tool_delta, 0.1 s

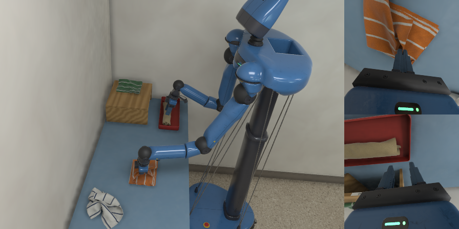R 76 1262 1765, -26 97 0, 6 2 -100, 42. L -65 1345 1254, -9 95 29, 16 30 -94, 2. Base. Camera 2245, 5 59 81, 100 -9 0

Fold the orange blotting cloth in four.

R500500500 L496507501508503509499 B500500500
